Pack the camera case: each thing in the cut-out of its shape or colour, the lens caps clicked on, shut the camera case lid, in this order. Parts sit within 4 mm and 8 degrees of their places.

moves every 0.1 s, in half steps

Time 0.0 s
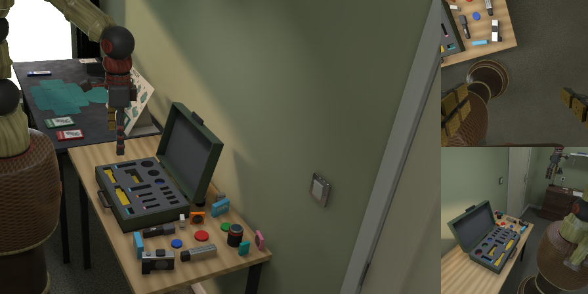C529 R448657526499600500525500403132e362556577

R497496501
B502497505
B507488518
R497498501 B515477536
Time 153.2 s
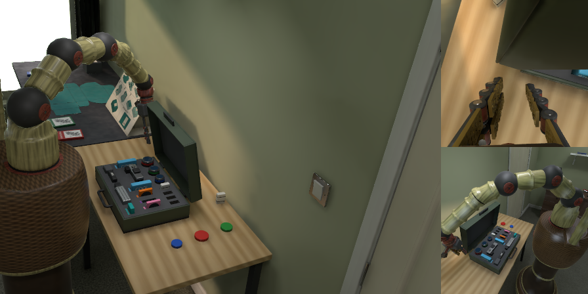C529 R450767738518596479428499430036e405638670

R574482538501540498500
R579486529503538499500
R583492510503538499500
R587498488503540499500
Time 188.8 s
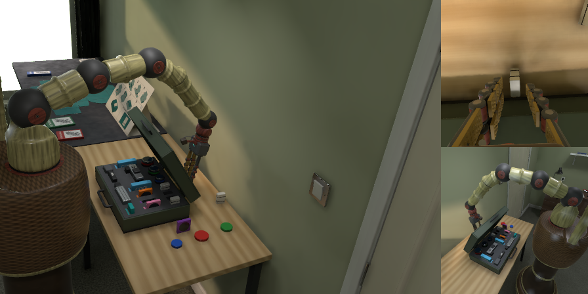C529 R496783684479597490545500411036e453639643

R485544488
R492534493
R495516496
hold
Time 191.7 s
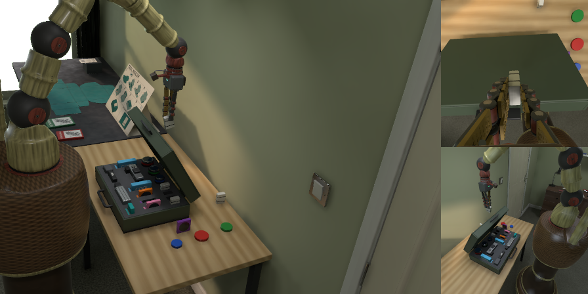C529 R470699667496600498546500411017e413567612

R415452441500500500500
R411468438500500500500e437456451
R410488435500500500500
R413510438500500500500
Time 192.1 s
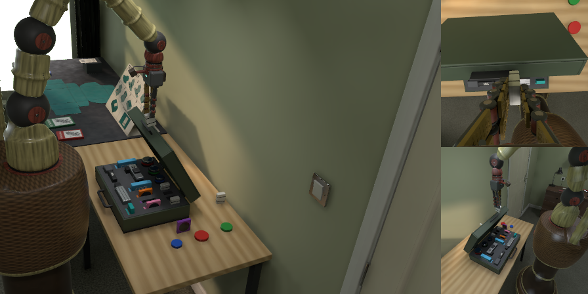C529 R452694655497600499546500411017e398557600

R427540447500500500500
R449564459
R473590474500500500500
R490604486501498498500
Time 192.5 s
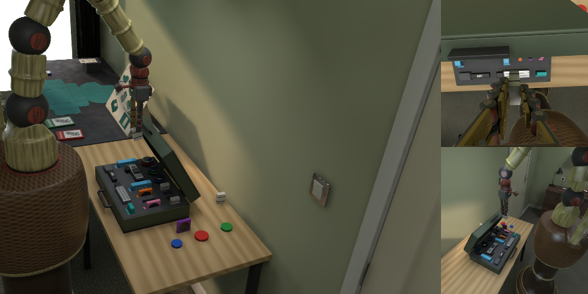C529 R443709648498600499546500411017e396558600

R499610491
R499606489
R494596485503500497500
R491582484
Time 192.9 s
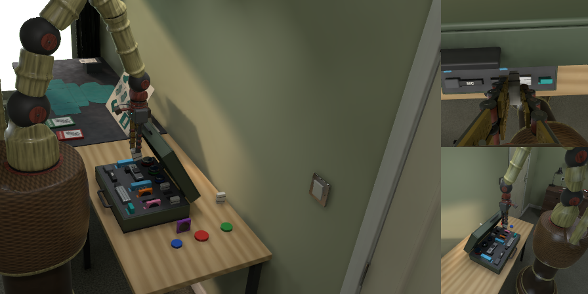C529 R443731646499600499547500412017e408567611

R499554491
R513526500
R524500510
R528484512
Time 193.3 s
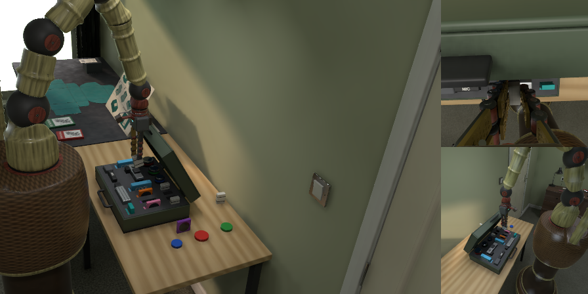C529 R445736647499600500547500412017e413572615

R538472519
R547464523
R554464527
R561466532
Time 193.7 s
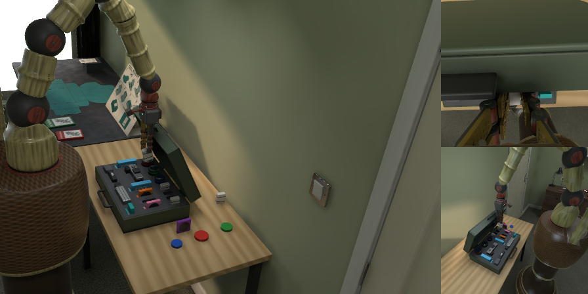C529 R455730652499600500547500412017e414571615

R565470533
R565474531
R565478531
R565482531
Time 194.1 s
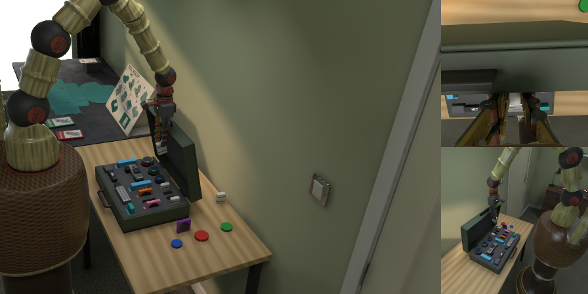C529 R467726658499600500547500412017e418573616

R567486534
R565490533
R565494533
R565496533
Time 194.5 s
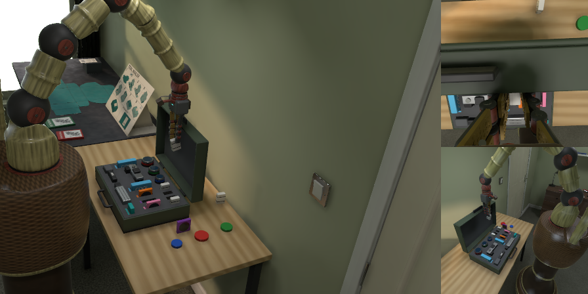C529 R482725667499600500547500412017e425578619

R562500530
R556502528
R544504519
R530502512
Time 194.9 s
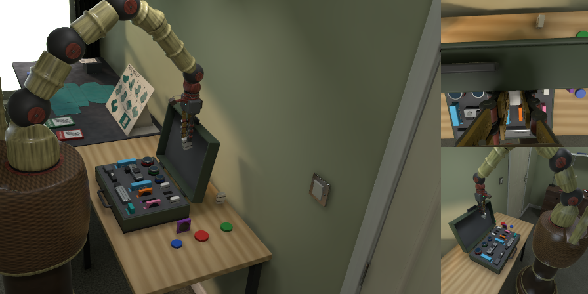C529 R493726672499600500547500412017e431585623

R513500505
hold
hold
hold
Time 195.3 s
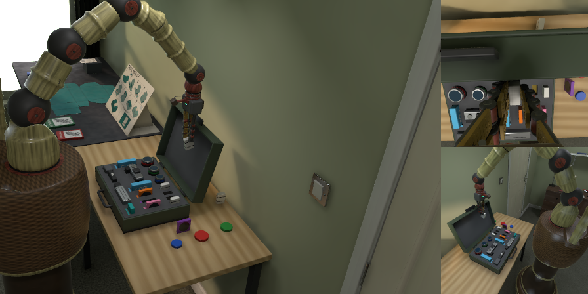C529 R494726673500600500547500412017e432586623

hold
R489504488
R476514479499500502500
R464538464496500505500
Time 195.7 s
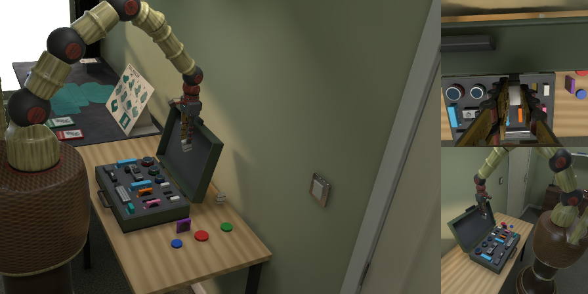C529 R492728671499600500547500412017e432585623

R460562457495500509500
R462582451494500513500
R464590452493500514500
R466594452493500514500
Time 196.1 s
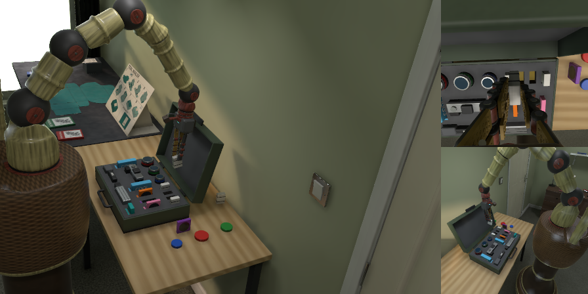C529 R483746662490599495547500412017e437592625

R469594455493500514500
R471594461494500513500
R477590469494500511500
R486574480496500507500
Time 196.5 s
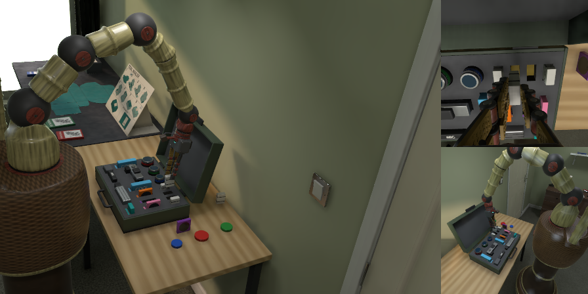C529 R478765655481598490547500412017e445606628

R493550489499500504500
R499522496
R498506495500500500500
hold
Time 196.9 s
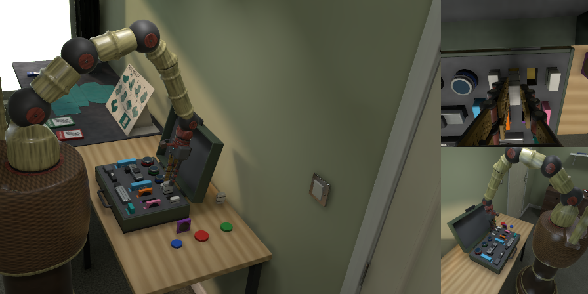C529 R478771654480597489547500412017e448612630

hold
hold
R501498498
R500502500
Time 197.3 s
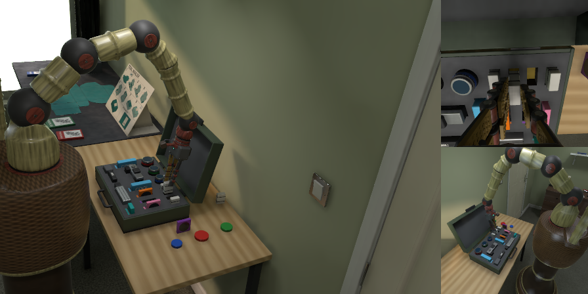C529 R478771654480597489547500412017e448612630

R500506500
R498508499
R499506497
R499506497
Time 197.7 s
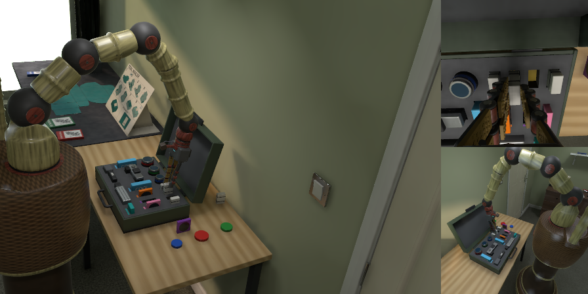C529 R478773655480597489547500412017e448614630

R499506496
R499508496
R499508497
R499508497
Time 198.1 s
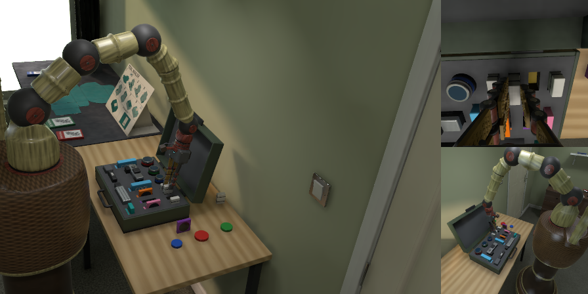C529 R478775654480597489547500412017e449615631

R499508497
R501508498
R501508498
R499508497
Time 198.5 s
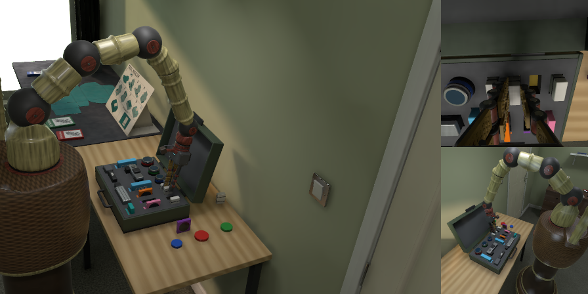C529 R478778655480597489547500412017e450617631

R499506497500500500510
R499502497500500500505
hold
hold
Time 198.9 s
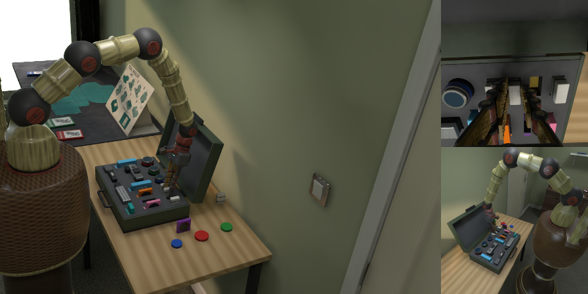C529 R478778655480597489547500412022e450619632

hold
hold
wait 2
R503480499
R507462498500500500509
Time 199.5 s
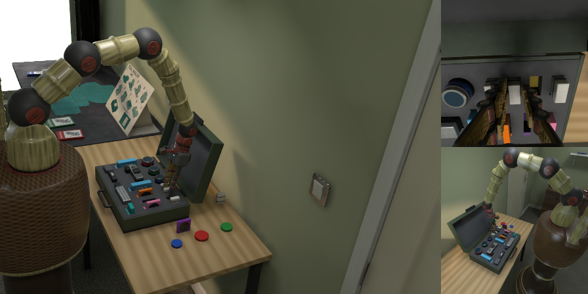C529 R478778655480597489547500412022e450618632

R512456489501500498500
R515466474501500496500
R525476445504500495500
R536484419505500491500
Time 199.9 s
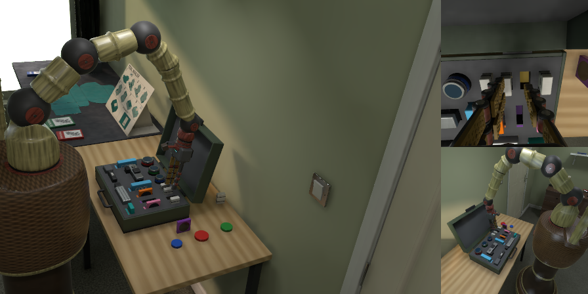C529 R481771650482598490547500412031e449612627

R540490402506500487500
R540494397507500486500
R540498395507500486500
R540508397507500486500
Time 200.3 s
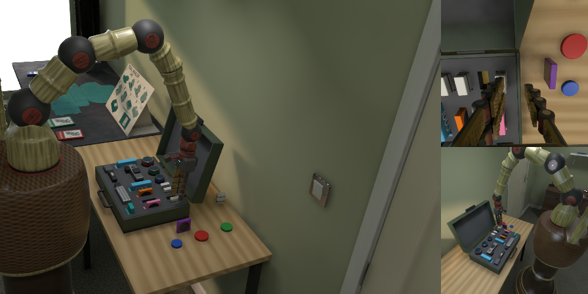C529 R489770630491599496547500412031e453607613

R536522409507500486500
R527536422504500489500
R519540451503500492500
R508538477502498494500
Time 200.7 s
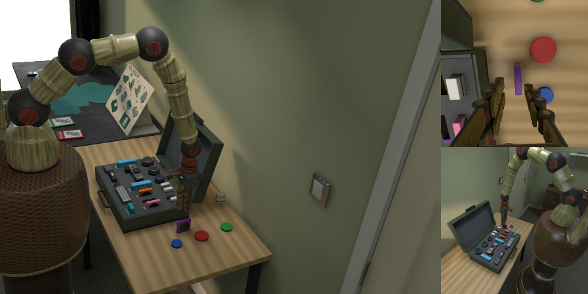C529 R496777614498600500547501412031e458610602

R499524496
R497506501499500497500
hold
hold
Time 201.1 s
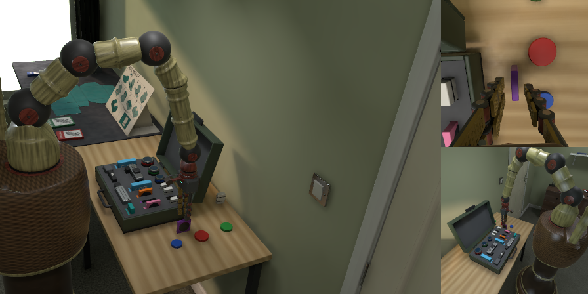C529 R496780614500600500547500412031e459612602

hold
hold
hold
R497498503
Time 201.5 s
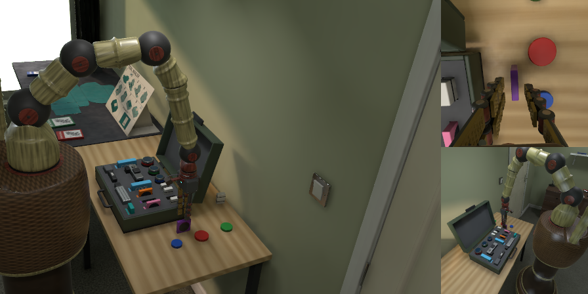C529 R496780614500600500547500412031e459613602

hold
hold
hold
R497516497
R496536494500500500476
